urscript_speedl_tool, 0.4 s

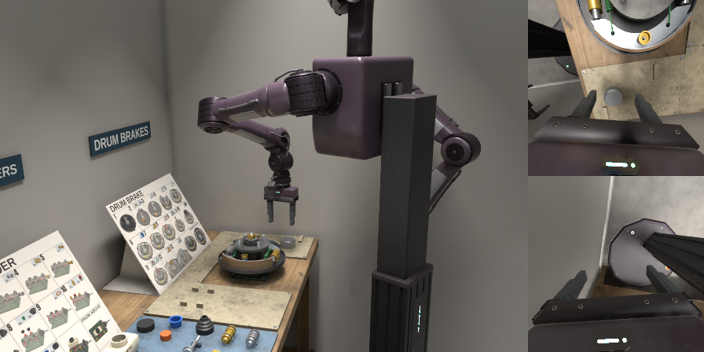R 447 775 1501, 1 100 1, 3 1 -100, 110. L 50 530 1529, 0 100 -1, -89 0 46, 70. Base. Camera 1502, 0 24 97, 100 2 0

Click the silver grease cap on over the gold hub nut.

speedl(in_tool([0.001, -0.001, 0.001, 0.00, 0.00, 0.00]), a=5) # right
rq_move(0) # right
speedl(in_tool([-0.105, -0.012, 0.102, 0.00, -0.01, 0.05]), a=5) # left
rq_move(93) # left
set_base([0.000, 0.000, 0.000])
